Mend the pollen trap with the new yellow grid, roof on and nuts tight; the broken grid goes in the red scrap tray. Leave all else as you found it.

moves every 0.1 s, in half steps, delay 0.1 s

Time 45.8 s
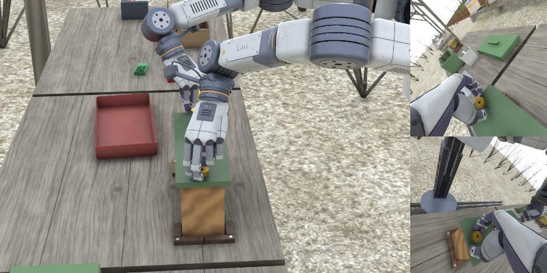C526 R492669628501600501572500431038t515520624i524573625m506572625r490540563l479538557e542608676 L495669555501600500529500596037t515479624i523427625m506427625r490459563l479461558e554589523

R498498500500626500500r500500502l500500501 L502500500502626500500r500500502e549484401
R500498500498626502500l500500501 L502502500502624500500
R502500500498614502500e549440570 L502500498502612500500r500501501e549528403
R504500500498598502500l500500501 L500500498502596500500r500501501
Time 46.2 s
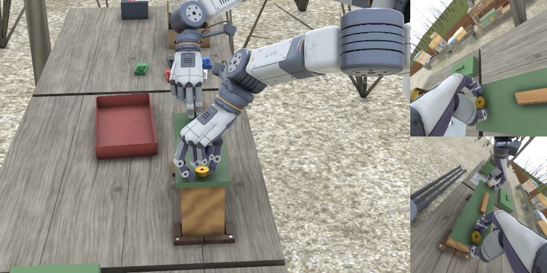C526 R492669628502600500487501401038t515520624i524573625m506573626r490540566l479539559e551604700 L495669555502600499594499533037t515479624i523427625m506427625r490459565l478461560e563586505

R502500500500586500500 L498500498502586500500
R500502498500574500500e516404476 L498502498502572500500
R500502500500560500500 L498500498502560500500
R500500500500552500500 L500500498502550500500e512508483
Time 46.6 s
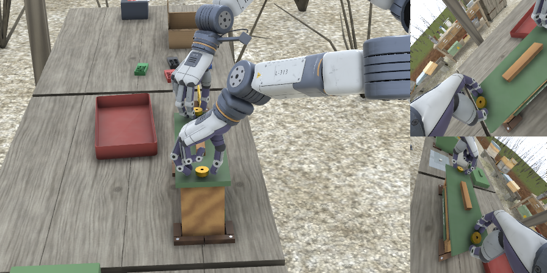C526 R492669628502600499437500422038t515520624i524573625m506573626r490540566l478539560e557589702 L495669555501600499598499479037t515479624i523427625m506427625r490460566l478461560e570591492

R500498502500548500500e504422439 L500500500502548500500
R500498500500548500500e504448455 L500500500502546500500
R502502500500550498500e500478478 L498500500502550500500
R500502500500558498500e495502492 L498500500500558500500e502560480
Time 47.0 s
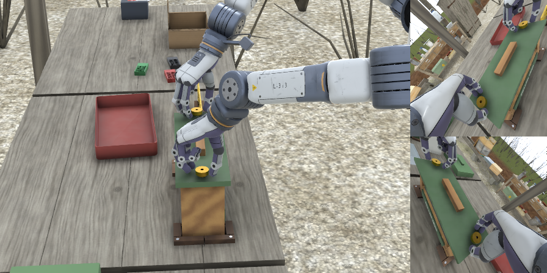C526 R492669628501600499416500446038t515520624i524573625m506573626r490540566l478539560e558574692 L495669555501600500586499450037t515479624i523427625m506427625r490460566l478461560e572593489

R498500500500564500500e488526505 L498500500500564500500
R498500500500570502500e485538509 L500502498500568500500
R498498500500576502500e476548502 L500500498500576502500
R498500500500588500500e467560489 L500500500500588502500
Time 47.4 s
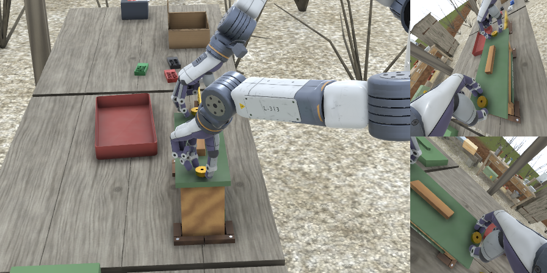C526 R492669628501600498401500485038t515520624i524573625m506573626r490540566l478539560e556577692 L495669555501600499559499419037t515479624i523427625m506427625r490460566l478461560e572604487

R498500500500600498500e459566472 L500500502502600500500
R498502500502612498500 L498502502502612500500
R500502500502620498500 L498502500502620500500
R502502498502624500500e464516397 L500502500500626500500
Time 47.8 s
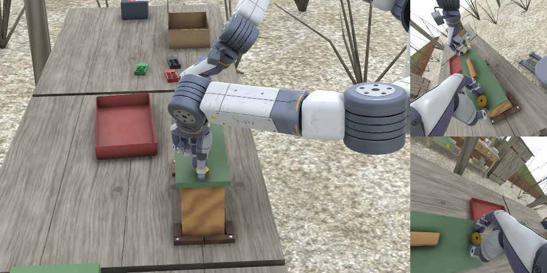C526 R492669628500600498413501550038t515520624i524573625m506573626r490540566l478539560e549588688 L495669555500600499496499400037t515479624i523427625m506427625r490460566l478461560e564613495

R502500500502626500500 L500500500500628500500
R500500500502624500500 L500500502498626502500
R502500500500620498500e478540418 L500500502498620500500
R502502500500588498500 L500500502496590500500
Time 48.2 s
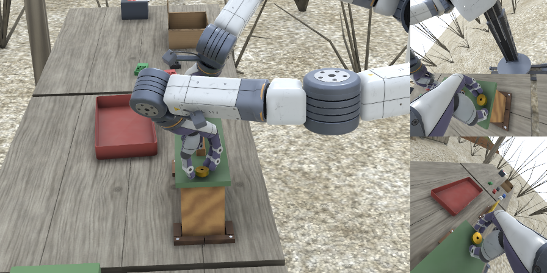C526 R492669628499600499479500598038t515520624i524573625m506573626r490540566l478539560e543593669 L495669555499600501423500436037t515479624i523427625m506427625r490460566l478461560e552616519

R502500500500558500500e492514459 L500498500496560500500e486478584
R502500500502540500500 L502498498496542500500
R500498498500536500500 L500498496498536500500
R500500500500534500500 L500500500500534500500
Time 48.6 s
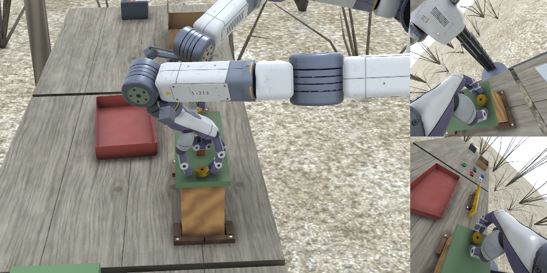C526 R492669628499600500519500598038t515520624i524573625m506573626r490540566l478539560e541597660 L495669555500600500404500472037t515479624i523427625m506427625r490460566l478461560e548613537

R498500502500534500500 L498498498498536500500
R498500500500534500500 L500500500498536500500e502480538
R500500500500536500500 L500500498500536500500e504478538
R502500498500536500500 L500500498500536500500
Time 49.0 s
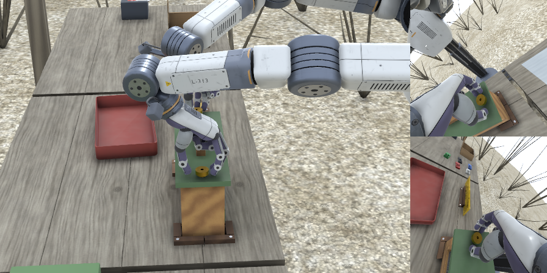C526 R492669628499600500541500591038t515520624i524573625m506573626r490540566l478539560e541600658 L495669555500600500400500496037t515479624i523427625m506427625r490460566l478461560e548610544

R500500500500536500500 L504500498500536500500e501486490
R500500500500526500500 L504502500500526500500
R498502500500514500500 L500500500500514502500e500500478
hold
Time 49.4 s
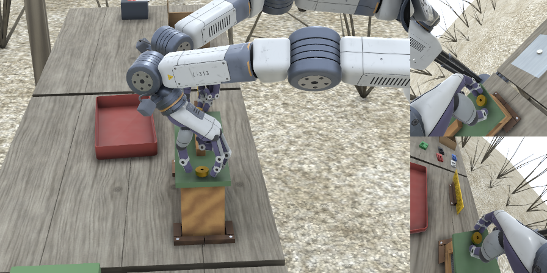C526 R492669628499600500559500581038t515520624i524573625m506573626r490540566l478539560e540603655 L495669555499600500401499516037t515479624i523427625m506427625r490460566l478461560e548607545

R500500500
L500498500
hold
Rt500502500i500497500m500497500 L500500498t500499500i500502500m501502500
